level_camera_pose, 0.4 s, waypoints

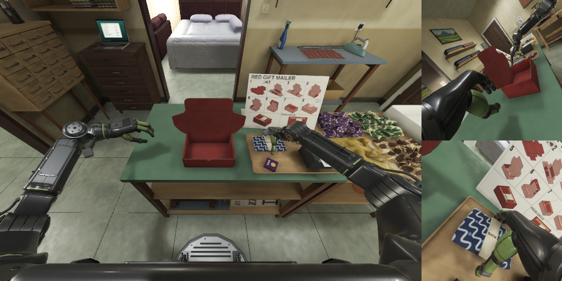R 312 578 485, 0 100 0, 1 0 100, 96, tips 15 -21 118, 21 115 118, 4 116 120, -13 116 116, -28 113 96. L -272 448 409, 52 82 25, -74 58 -35, 30, tips 15 -24 125, 23 -70 125, 6 -69 125, -10 -40 66, -21 -39 59. Base. Head 0 49. Camera 1402, 0 75 66, 100 0 0
R578644371500600500501500600096t500500500i500500500m500500500r500500500l500500500 L432612352552582525426558465030t500500500i500500500m500500500r500500500l500500500 B500500500 E500500

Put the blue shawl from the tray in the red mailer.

R578647371500600500501500600096i500499500m500500501r500500501l500499500 Lr500501500
